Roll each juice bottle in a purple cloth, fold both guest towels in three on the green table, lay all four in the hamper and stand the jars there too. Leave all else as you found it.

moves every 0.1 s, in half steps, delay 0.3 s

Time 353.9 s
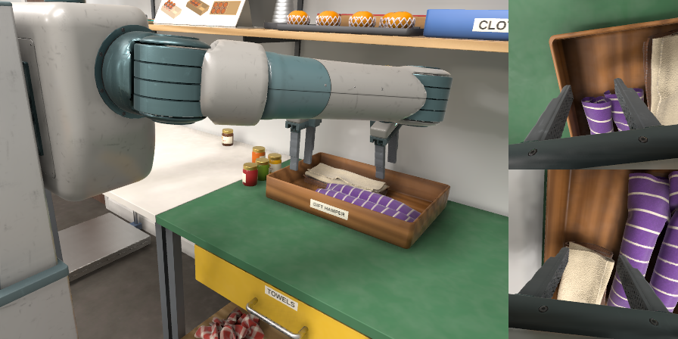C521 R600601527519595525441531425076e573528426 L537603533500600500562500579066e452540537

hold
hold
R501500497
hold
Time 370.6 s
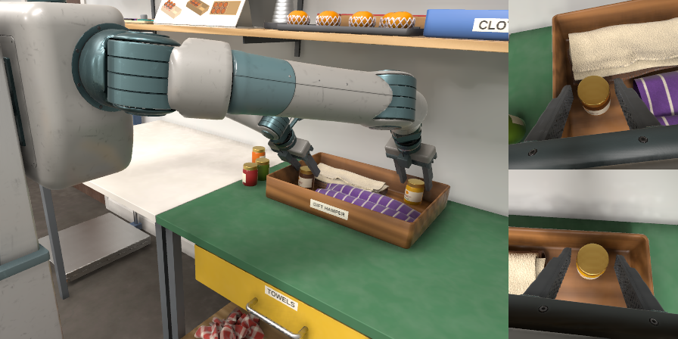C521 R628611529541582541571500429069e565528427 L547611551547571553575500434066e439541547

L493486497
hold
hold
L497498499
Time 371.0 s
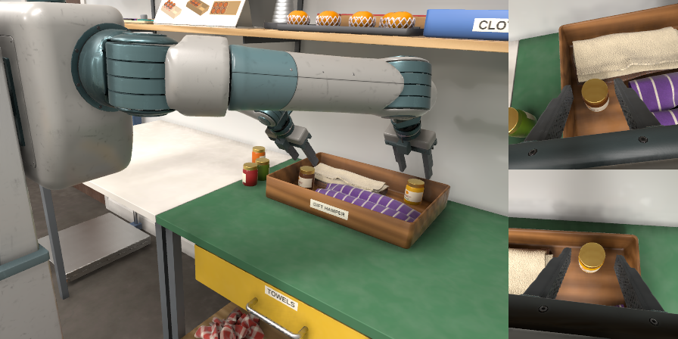C521 R626603526541582541571500429069e566524423 L545604549546571553575500434066e438538549

R490494500 L494498502e503492501
R456494506500496500500e500492500 L482496517498500501500e491490511
R418492515500492500503e502484496 L469492536495500503503
R386490522498488501500 L457490551492498506500
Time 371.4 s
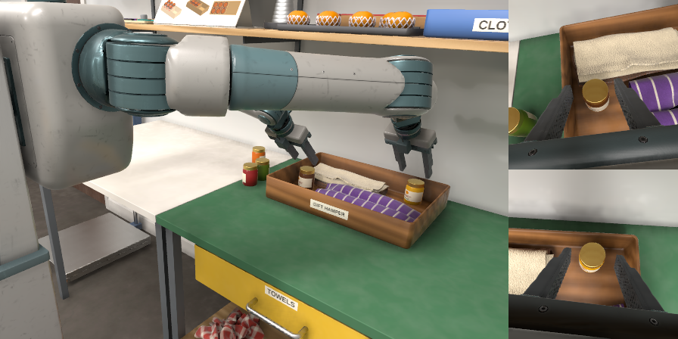C521 R626603526540582541571500429069e566524423 L545603549546571553575500434066e438538549

R372492524498488501500 L450490558491498508500
R368490527498488501500 L448492559491498508500
R367492525498488504500 L450492558491500508500
R367492525498488504500 L452492557491500508500
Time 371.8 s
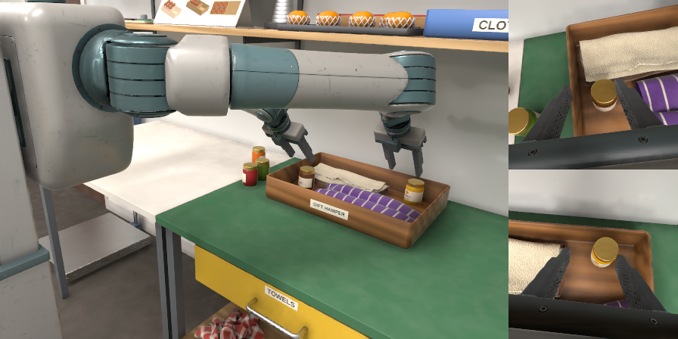C521 R616602528539582542573500432072e567522421 L542603553545573552576500434069e435536552

R367490525498486504500 L450490558488498508503
R365490526498486501500e494490531 L450490558488498508500
R367490525498486501500 L450490558490498507500
R364494525498488501500 L452492557491498508500
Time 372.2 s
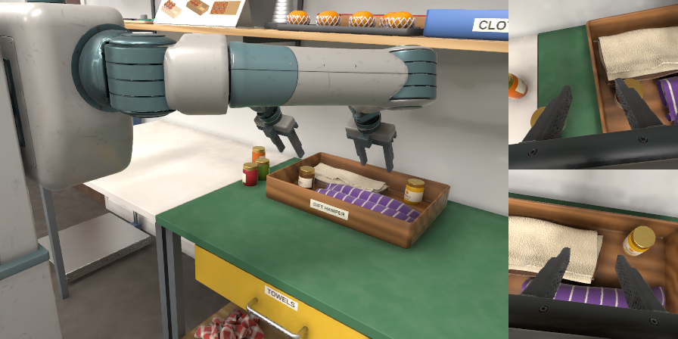C521 R593601533535583544578500437072e566520422 L533602564541578548576500435069e425532560

R363498526497488502500 L452496554491498508500
R362502524497486502500 L456498552491498508500
R360502525497486502500 L456498549490498507503
R362502524497486502500 L456498549490498507500
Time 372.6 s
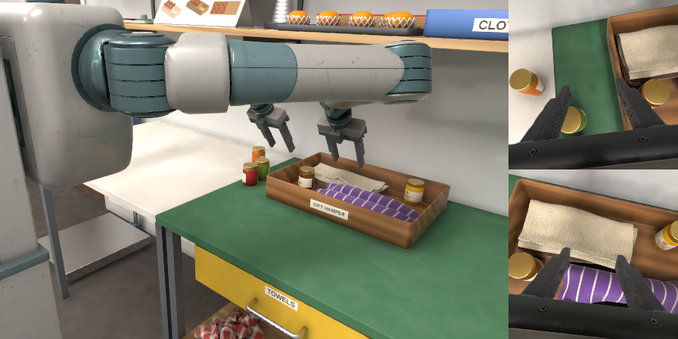C521 R571600537531583545582500443072e565518427 L525601573537582543577500436072e418530564

R360500525497486502500e476500565 L456498549492498506500
R360500525498486501500e472500570 L456498549493498507500
R362500524498486501503 L456498549491498508500
R362502524498486501500 L456498549491498508500
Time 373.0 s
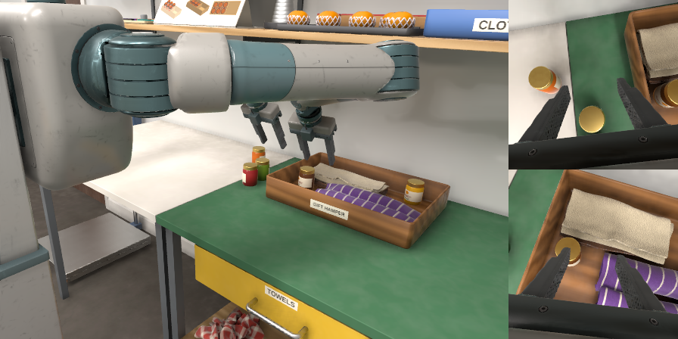C521 R550600541527585546586500450072e562519436 L519601581533586539577500437075e412529567

R362502524497486502500 L457498551490498507500
R360502525497486502500 L458498548490500507503
R362500524497488502500 L456498549490498507500
R362502524498488501500 L457498546493498507500
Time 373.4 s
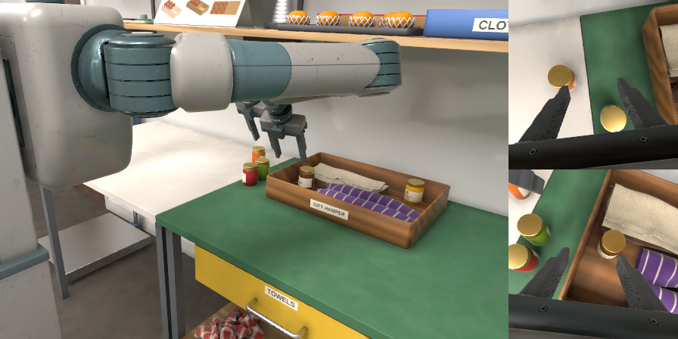C521 R528601545523585547590500456075e557519447 L512601589529589536578500437075e407528569

R369502521498488501500 L458498545493498507500
R404500515498490501500 L471498532
hold
L493498504
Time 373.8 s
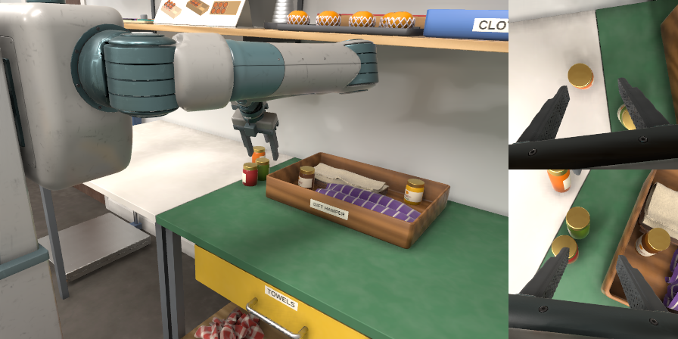C521 R505601549519586547593500463075e548520460 L505601597525592531579500438078e403528571

Le506496498
hold
L499498498500500500500
hold
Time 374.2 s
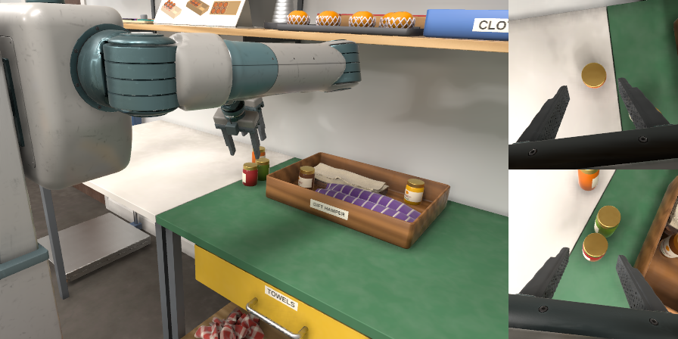C521 R496602551517587547594500466075e545520464 L502601601523593529579500438078e402528571

hold
L501496497
hold
R501500497
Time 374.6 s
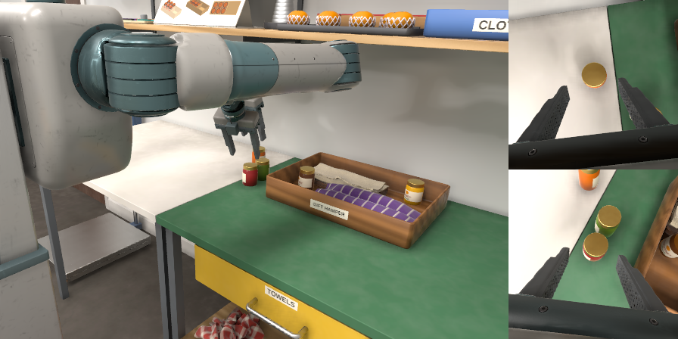C521 R496602551517587547594500466075e545520464 L502601601523593529579500438078e402527571

R502500496 L502496496
hold
hold
R501500497
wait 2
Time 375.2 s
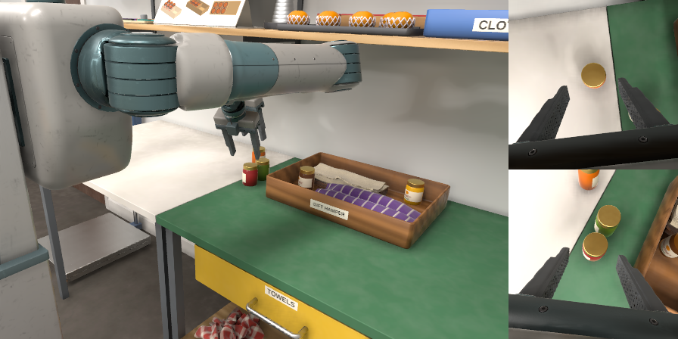C521 R496602551517587547594500466075e545521464 L502601601523593529579500438078e403527571

hold
R505522511 L506524505
R510548525 L513552513500500500497
R515570536 L519574521
R516576542500500500497 L521582524
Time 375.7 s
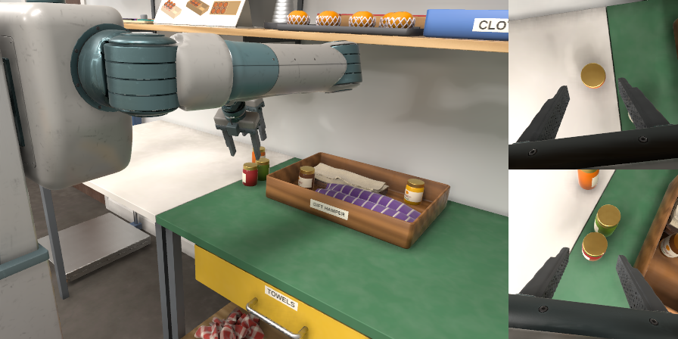C521 R497602551517587547594500466075e546521464 L503601601523593529579500438078e403527571

R513570537 L520574523
R513562533 L517568518502500499497
R510556529 L514560517
R510552525503500501500 L513554515
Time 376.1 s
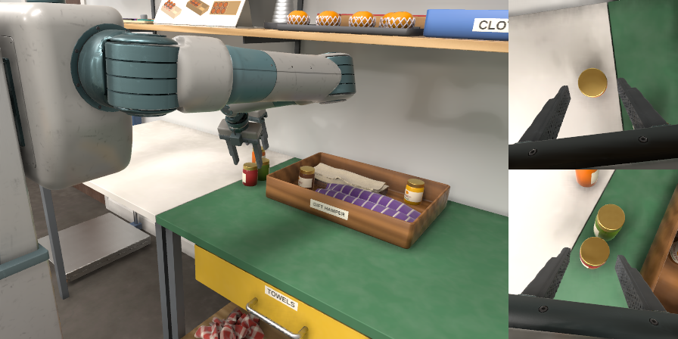C521 R499613557517587547594500466072e543527466 L506612604523593529579500438075e407533569

R507536517 L510538510
R504520509502500499497 L505520504
hold
R499500498500500500495 L499500498500500500494
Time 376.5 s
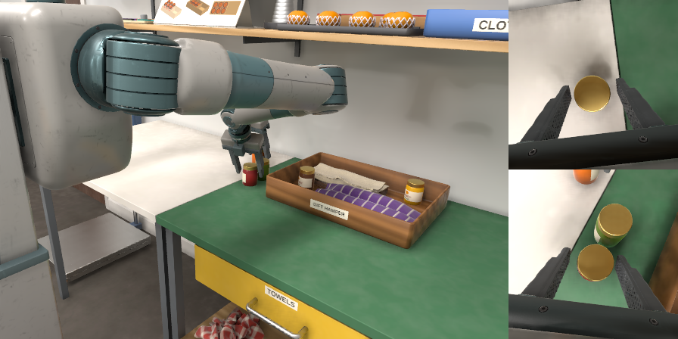C521 R501623562517587547594500466072e540535468 L509623607523593529579500438072e413541565

hold
L499498498500500500495
hold
R499498498500500500494 L498498497500500500494
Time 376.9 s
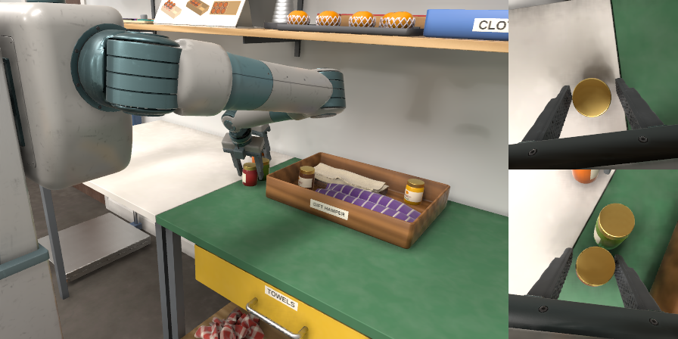C521 R501624562517586547594500466064e540536469 L509624608523593529579500438066e413541565

R499496498
R499496498500500500494 L498498497500500500494
hold
R499498498500500500494 L499498498500500500494
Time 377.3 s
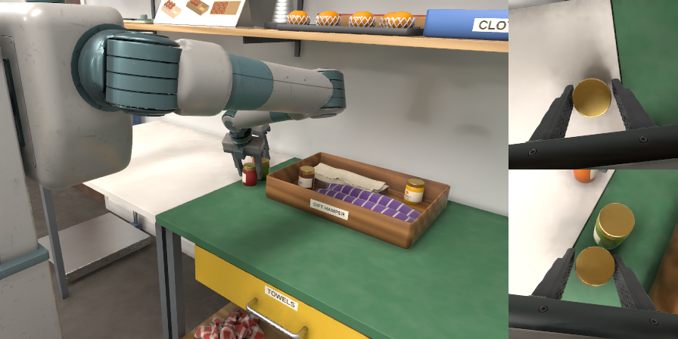C521 R501624562517587547594500466058e540536469 L509624608523593529579500438059e413541565

hold
R499498498502500499494
hold
L499496498502500499494
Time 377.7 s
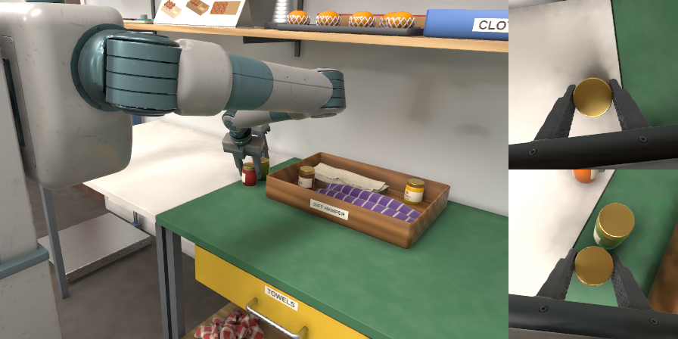C521 R501624562517587547594500466051e540536469 L509624608523593529579500438051e413541565

hold
hold
L499498498500500500500
hold
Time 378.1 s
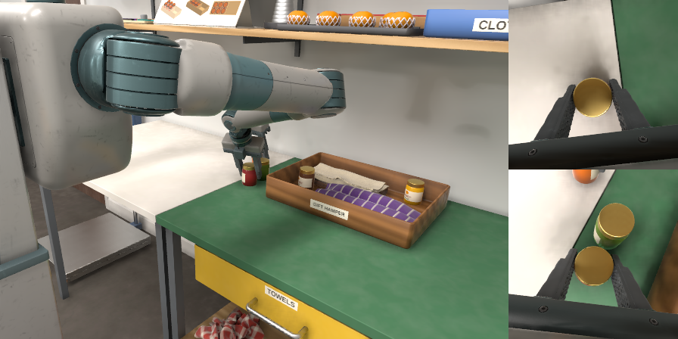C521 R501624562517586547594500466051e540536469 L509624608523593529579500438051e413541565

hold
hold
hold
hold
hold
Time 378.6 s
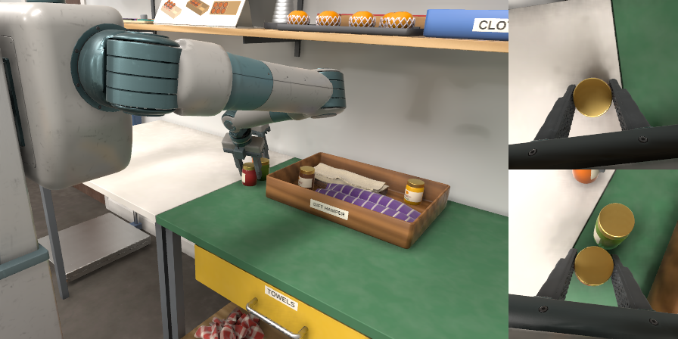C521 R501624562517586547594500466051e540536469 L509624608523593529579500438051e413541565

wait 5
R499476498 L498478497
R501452497 L498454497
R504420495 L499422496e495454511
R507398488500502500500 L499400491
R509386484e520424487 L499386488
R516388482500504500500e519426485 L500390483
R541416472498506501500e531440467 L508418473
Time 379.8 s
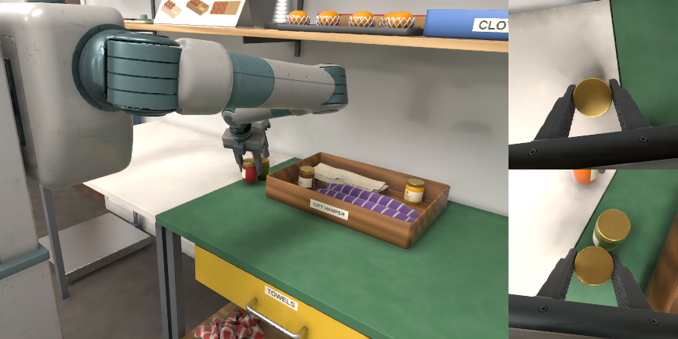C521 R501619562517586548594500466051e541532468 L509620608523593529579500438051e412538566

R572450460498510501500 L515452461
R597476454500512500500 L521476452500502500500
R609488450500512500500 L524488447
R612492448500512500500 L523490445
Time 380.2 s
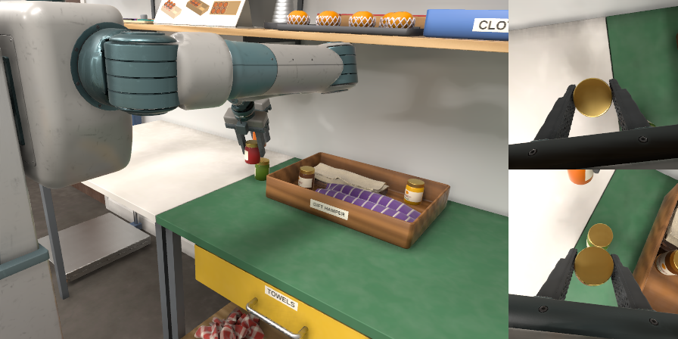C521 R504602560518586547593500464051e545520465 L509603606523593529579500438051e410528568

R611492446500512500500 L522492444500502500500
R611494446500512500500 L522492444500502500500
R611494446499512498500 L523492445
R610494449499514498500 L523492445500504500500
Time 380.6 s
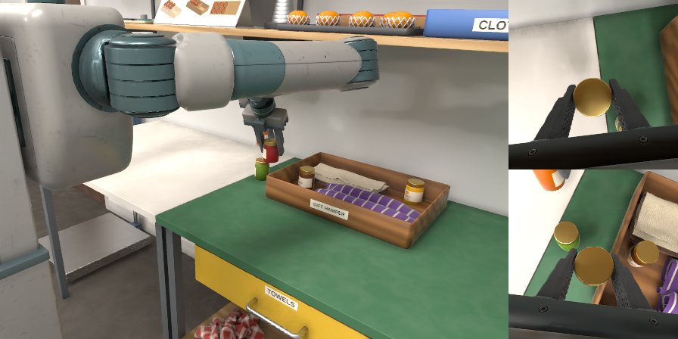C521 R521599553520586546591501458051e553518454 L513601598524593529578500438051e413527567

R610494449499514498500e530496431 L523492445
R610494449500514500500e527496433 L523492445
R610492449502512499500e524492435 L523492445500502500500
R613494452502512499500 L528494438
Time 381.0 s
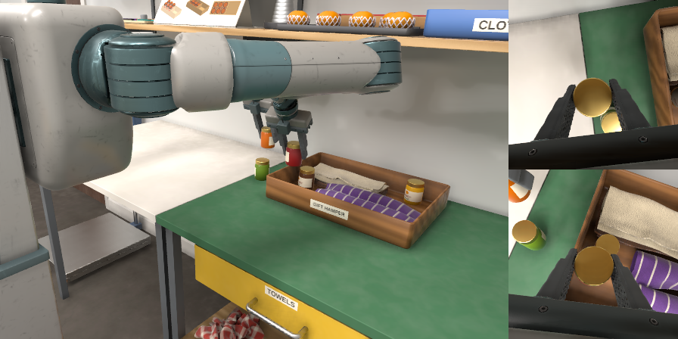C521 R541599544524587544587500451051e561517439 L518600589524593529577500437051e417527565

R614496458500512500500 L532496433500502500500
R616496465500512500500 L534496426500502500500e544500472
R617498466499512498500 L535498423e547498470
R616498467501512497500 L535498423500502500500
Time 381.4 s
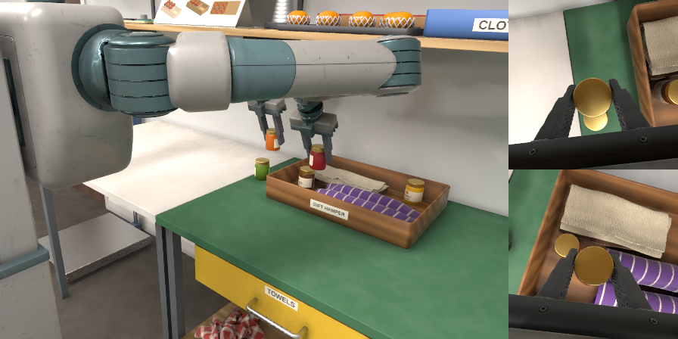C521 R557598537527586543584500446051e564516430 L521599581524593528577500436051e420527564

R616498467501512497500 L535498423
R616498467502512499500 L538496424500502500500
R616498467500512500500 L536496425500502500500
R616498467500512500500 L536498422
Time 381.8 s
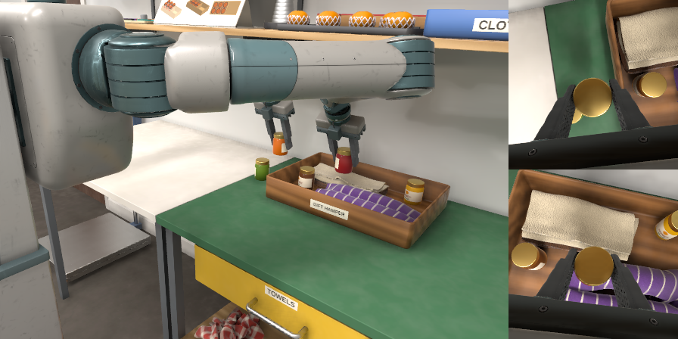C521 R579599531530587540580500440051e567517421 L528599568524593528576500435051e429526558

R616496467499512498500 L535498423499504498500
R616496467501512497500e501508502 L535498423
R613498467501510497500 L535498423
R601506467501510497500 L537506426
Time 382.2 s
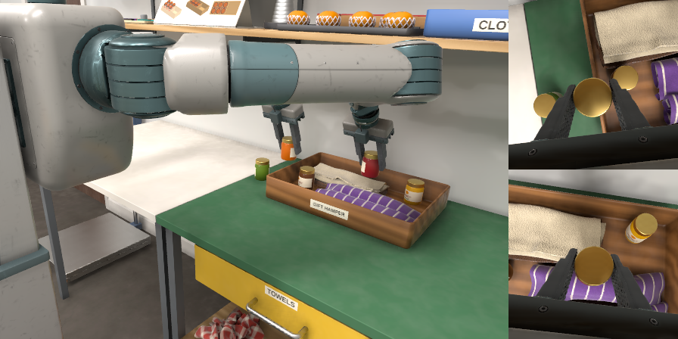C521 R596599527532587539577501436051e567518418 L534599557524593528575500434051e434527554

R585514469 L534514433
R555512477502506499500 L523512453
L511506473
R508498494
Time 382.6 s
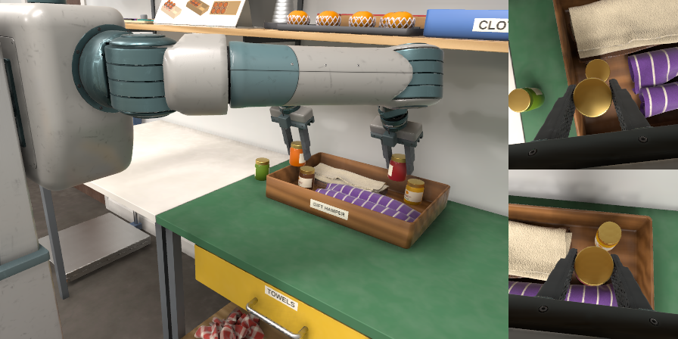C521 R616600521534587536572500431051e567520418 L541600543525593527574499433051e443528546

R499494498499500498500
hold
hold
R496516505 L501518497
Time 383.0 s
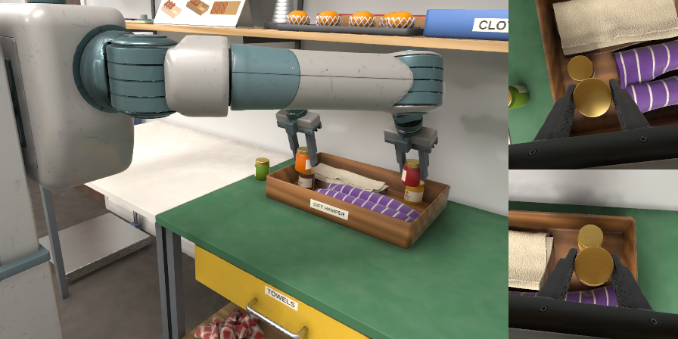C521 R622602519535586536571501429051e567521418 L544602539525593527574500433051e445529544

R494538509 L501538494
R494564509 L501564494e511540480
R496578505 L501578497e508546480
R496584501 L499584498e511548478
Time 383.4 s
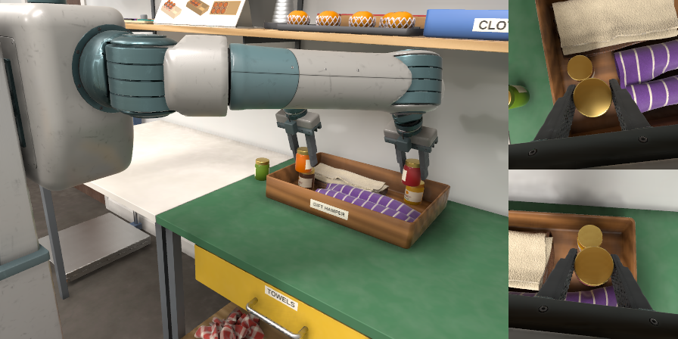C521 R622603519535586536571500430051e567523419 L544604539525593527574499433051e446531543

R496576498 L497576499502500499500
R496554498 L496556498
R496534498 L496534498
R494518499 L494520499
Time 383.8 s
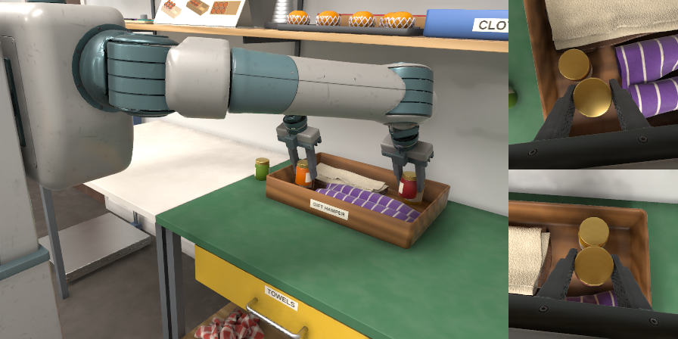C521 R622616521535587536571500430051e566530422 L545616539525593527574500433051e447538541

R494512499 L494514499
hold
hold
hold
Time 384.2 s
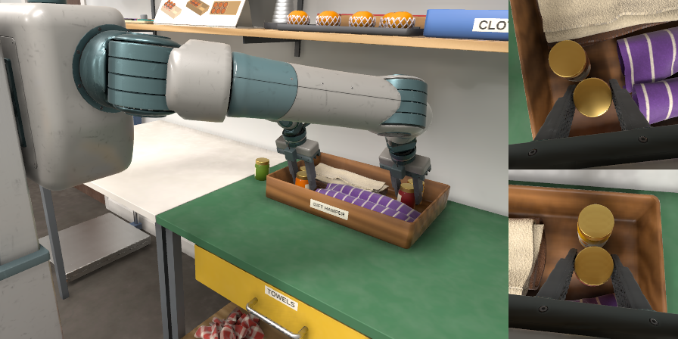C521 R622622521535586536571500430051e565533423 L545623538525593528574500433051e447541540

R497502499500500500510 L497502499500500500510
R496500498 L497500499500500500508
hold
R497494499500500500505 L497494499500500500504
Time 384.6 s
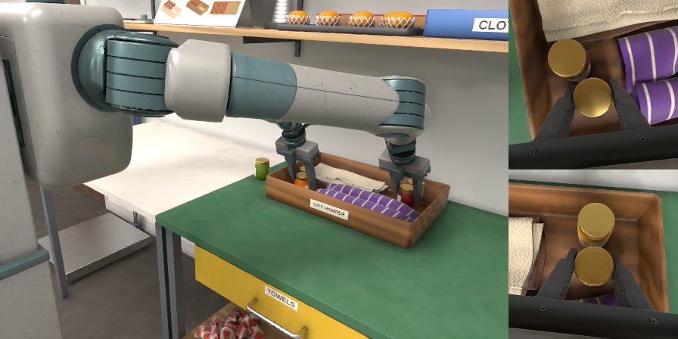C521 R622623521536586536571500430051e565533424 L545623538525593528574500433051e447541539

hold
R494488499 L494490499
R489466491e504478492 L491468494
R480438482500500500503 L485440488
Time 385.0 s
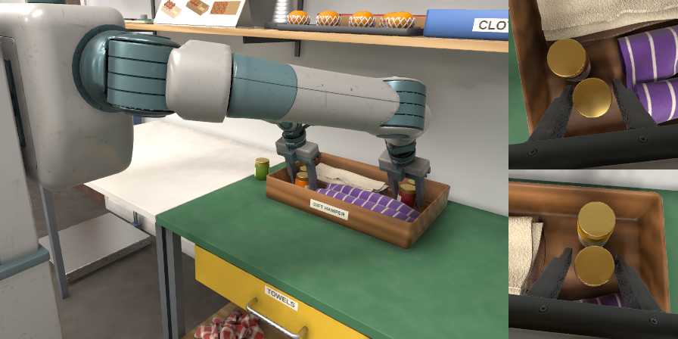C521 R622623521535586536571500430066e565533423 L545624538525593528574500433063e447541539

R477418477 L483420485
R473414475 L483418485500500500503
R473416478 L485420488
R475424478 L487428492
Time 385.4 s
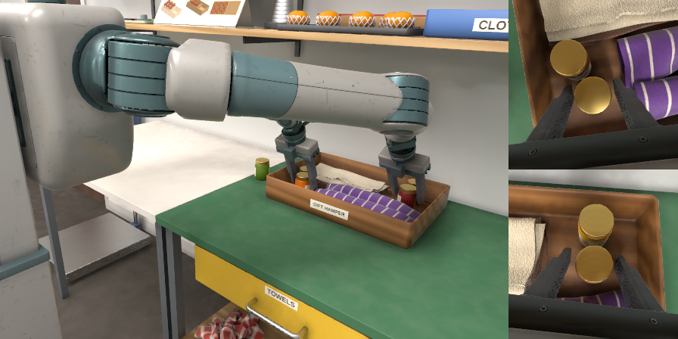C521 R621619520535586536571500430069e566530421 L544620538525593528574500433063e446539541

R481444486 L489446495
hold
hold
hold
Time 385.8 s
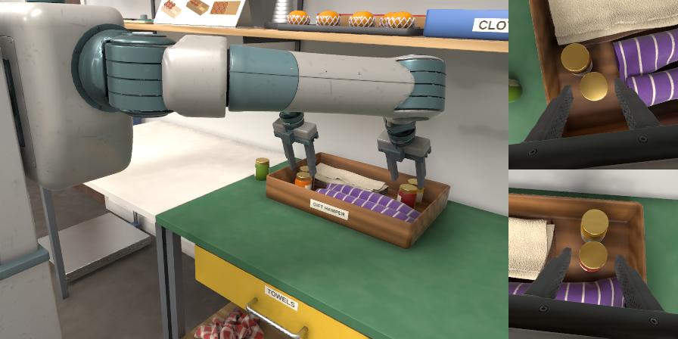C521 R617606516536586536571500430069e568522414 L542607536525593528574500433066e445532544

hold
hold
hold
R496496498
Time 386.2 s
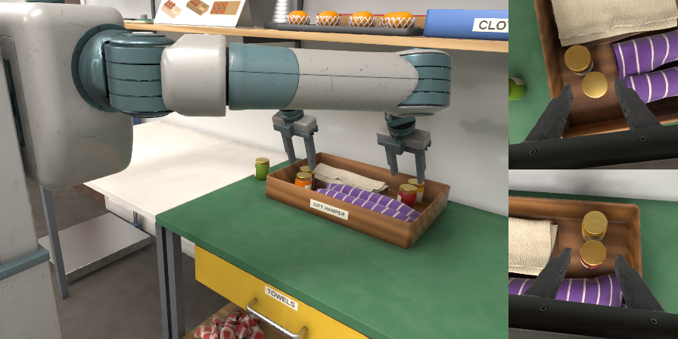C521 R616603515535586536571500430069e568521412 L541604536525593528574500433066e444530545

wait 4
R496496501 L496498501
hold
R494496502
hold
hold
hold
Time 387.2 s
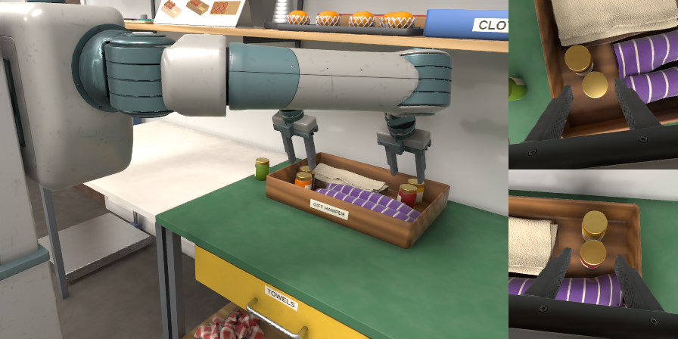C521 R616602515535587536571500430069e568520412 L541604536525593528574500433066e444530545

R468492478500500500505 L469496526498500501500
R438488455500500500509e508484451 L444496553497500502504
R414484438 L422494575495500503500
R403480435500500500504 L414494580493500504506e427490564
